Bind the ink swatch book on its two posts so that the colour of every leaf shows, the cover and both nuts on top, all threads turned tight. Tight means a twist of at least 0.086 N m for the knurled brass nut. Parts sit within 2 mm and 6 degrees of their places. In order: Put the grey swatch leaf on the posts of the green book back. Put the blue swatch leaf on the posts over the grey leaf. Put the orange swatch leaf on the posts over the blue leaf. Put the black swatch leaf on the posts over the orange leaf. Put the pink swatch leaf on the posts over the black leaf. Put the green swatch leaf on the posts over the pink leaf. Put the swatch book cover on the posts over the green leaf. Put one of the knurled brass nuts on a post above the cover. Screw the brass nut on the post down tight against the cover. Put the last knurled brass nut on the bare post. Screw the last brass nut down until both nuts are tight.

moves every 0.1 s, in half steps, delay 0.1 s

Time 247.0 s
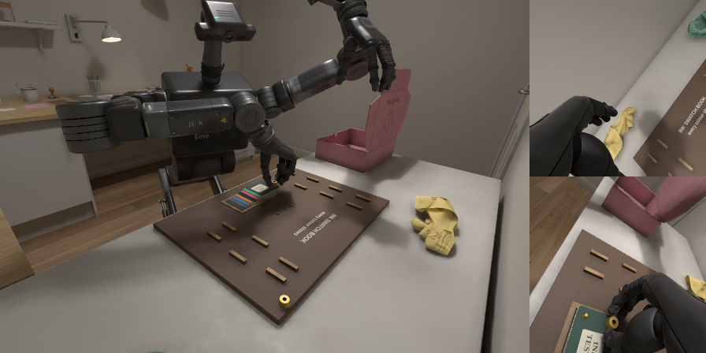C525 R511574415499600500570501571019t515530625i524563626m506564625r490540566l479539560e424534379 L555509412500600500453500588096t515512623i521394624m504394625r487393622l472396602e576499495

R498496501500384500500e597522525
R498498501499382498500
R498498501499382498500e603492544
R497498503498380501500e599462552
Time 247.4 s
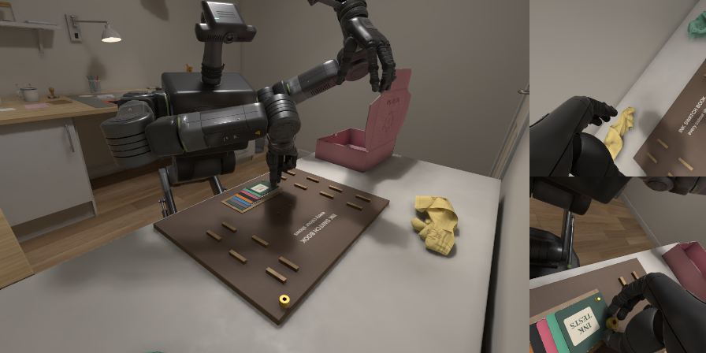C525 R512574415500600500494500600019t515530625i524563626m506564625r490540566l479539560e444537386 L555509412500600500453500588096t515512623i521394624m504394625r487393622l472396602e576499495

R498496501497382500500e589430558
R497496500497396500500e571440553
R497496500497420500500e546452542
R496500498498450501500e529468528
